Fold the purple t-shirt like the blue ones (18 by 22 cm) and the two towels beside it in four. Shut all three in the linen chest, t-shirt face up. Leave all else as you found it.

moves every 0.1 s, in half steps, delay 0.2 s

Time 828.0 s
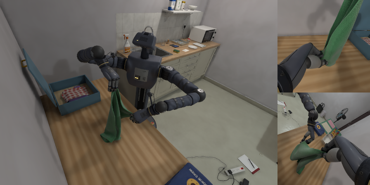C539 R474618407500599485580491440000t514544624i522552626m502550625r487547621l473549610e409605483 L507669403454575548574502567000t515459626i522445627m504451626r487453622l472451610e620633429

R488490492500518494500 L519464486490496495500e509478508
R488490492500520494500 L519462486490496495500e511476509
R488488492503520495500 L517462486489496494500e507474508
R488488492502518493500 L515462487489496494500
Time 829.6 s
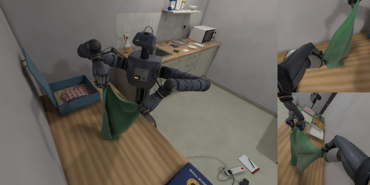C539 R464608399507599485539484410000t514544624i522552626m502550625r487547621l473549610e409598487 L517637388466592519566509574000t515458626i522445627m504451625r487453622l472451610e620614432

R490488488499514498500 L499462480492494494500
R491488489499514498500 L497462481492496494500
R491488489499514498500 L496460483490496495500
R490490488499514496500 L496460483490496495500
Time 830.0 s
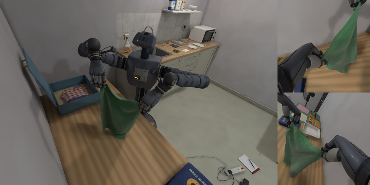C539 R462605396507598484530483406000t514544624i522552626m502550625r487547621l473549610e411596487 L517628384470595512564510576000t515458626i522445627m504451625r487453622l472451610e616608431

R488488486499514496500 L497460481492496494500
R488488486499512498500 L496462483492496494500
R490490488498510501500 L496462483490496495500
R491490487500510500500 L496462483490496495500e477472504
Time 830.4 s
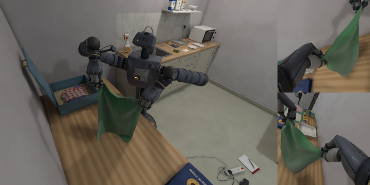C539 R459603393508598483519481404000t514544624i522552626m502550625r487547621l473549610e412595486 L516619379474596505562512578000t515458626i522445627m504451625r487453622l472451610e611604431

R491490487500510500500 L494462481492496494500
R491490487498510501500 L493462482491498492500
R490490485497510500500 L490462482489498494500
R491490484499510498500 L490462482490496495500
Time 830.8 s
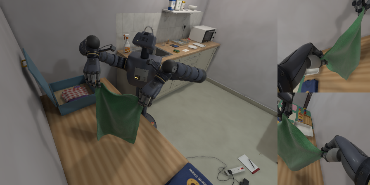C539 R457601390507598482512481403000t514544624i522552626m502550625r487547621l473549610e415593485 L515611375478598498560515579000t515458626i522445627m504451625r487453622l472451610e605598431

R491490484500508500500 L491462481490496495500
R493492485500508500500 L491466484490498495500
R492494488498508501500 L493472485493498495500
R495496491498506501500 L494478490495498497500
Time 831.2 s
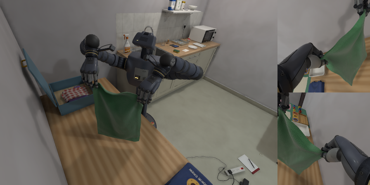C539 R455598386506598481505480402000t514544624i522552626m502550625r487547621l473549610e417592483 L513603370483598491559518579000t515458626i522445627m504452625r487453622l472451610e598594431

R498496494 L495484494496498498500
R499498496500502500500
L502498499
L502500499
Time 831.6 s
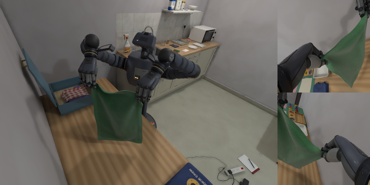C539 R454597384504598480501480402000t514544624i522552626m502550625r487547621l473549610e419591482 L512597367486598487559519579000t515458626i522445627m504452625r487453622l472451610e593591432

R500500503
hold
hold
hold
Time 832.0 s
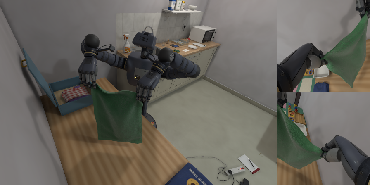C539 R454598384504598480500480402000t514544624i522552626m502550625r487547621l473549610e419591482 L512597367486598486558519579000t515458626i522445627m504452625r487453622l472451610e593591432

hold
hold
hold
hold
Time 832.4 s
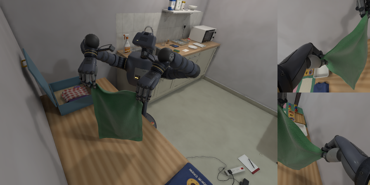C539 R454597384504598480500480402000t514544624i522552626m502550625r487547621l473549610e419591482 L512597367486598486558519579000t515458626i522445627m504452625r487453622l472451610e593591432

hold
hold
hold
hold
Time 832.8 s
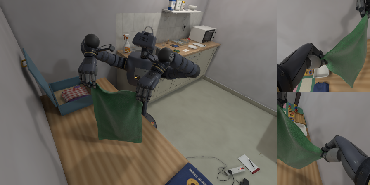C539 R454597384504598480500480402000t514544624i522552626m502550625r487547621l473549610e419591482 L512597367486598487558519579000t515458626i522445627m504452625r487453622l472451610e593591432

hold
hold
hold
hold
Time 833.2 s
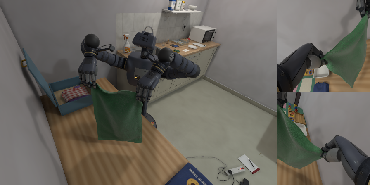C539 R454597384504598480500480402000t514544624i522552626m502550625r487547621l473549610e419591482 L512597367486598487558519579000t515458626i522445627m504452625r487453622l472451610e593591432

hold
hold
hold
hold
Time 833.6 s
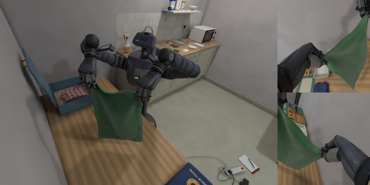C539 R454597384504598480500480402000t514544624i522552626m502550625r487547621l473549610e419591482 L512597367486598487558519579000t515458626i522445627m504452625r487453622l472451610e593591432

hold
hold
hold
hold
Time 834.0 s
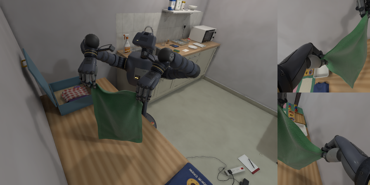C539 R454597384504598480500480402000t514544624i522552626m502550625r487547621l473549610e419591482 L512597367486598486558519579000t515458626i522445627m504452625r487453622l472451610e593591432

hold
hold
hold
hold
hold
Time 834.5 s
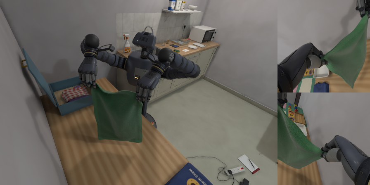C539 R454597384504598480500480402000t514544624i522552626m502550625r487547621l473549610e419591482 L512597367486598487558519579000t515458626i522445627m504452625r487453622l472451610e593591432

hold
hold
hold
hold
hold
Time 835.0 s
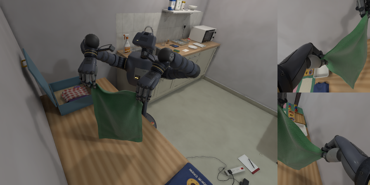C539 R454597384504598480500480402000t514544624i522552626m502550625r487547621l473549610e419591482 L512597367486598486558519579000t515458626i522445627m504452625r487453622l472451610e593591432

hold
hold
hold
hold
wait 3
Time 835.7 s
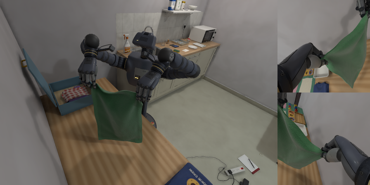C539 R454597384504598480500480402000t514544624i522552626m502550625r487547621l473549610e419591482 L512597367486598486558519579000t515458626i522445627m504452625r487453622l472451610e593591432

hold
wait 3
R499498496 L499500496497498500500
R496500490498502501500 L499500490497496500500
R494502484497506503500 L497500484497494500500
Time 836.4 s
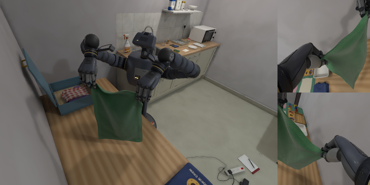C539 R454597384504598480500480402000t514544624i522552626m502550625r487547621l473549610e419591482 L512597367486598486558520579000t515458626i522445627m504452625r487453622l472451610e593591432

R490502479494506502500e509494498 L497502479494494500500
R490502479494506502500e507496496 L496504477493492501500e491494502
R491502481495506504500e508500493 L496504477494492500500
R493504480495508504500 L496502480494492500500
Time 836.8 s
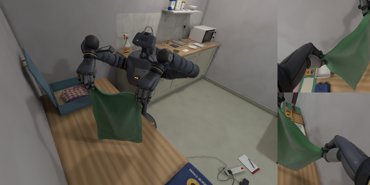C539 R452598380502597477497477403000t514544624i522552626m502550625r487547621l473549610e421590481 L511598363486598482555522581000t515458626i522445627m504452625r487453622l472451610e591591432

R492506478494508505500 L496506480493492501500
R492508478494506505500 L494506478493490501500
R494508478494506502500 L494508478492490499500
R494508481494506502500 L494508478
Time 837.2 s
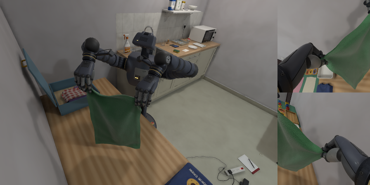C539 R450599376498597474493474404000t514544624i522552626m502550625r487547621l473549610e422591479 L511599358487597478550526583000t515458626i522445627m504452625r487453622l472451610e590590431

R493510482 L496510480496498501500
R494512481496500501500 L496512480496498501500
R494514481496500501500 L496514483496500501500
R494516484 L494516484496500501500
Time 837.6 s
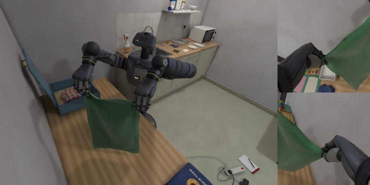C539 R448601370495595470491470405000t514544624i522552626m502550625r487547621l473549610e423592477 L509601353488595473546530584000t515458626i522445627m504452625r487453622l472451610e587592430

R495516485496500501500 L495516485
R497514487 L495514488497500500500
R496514490 L496514490496500501500
R498512491498502501500 L496512493
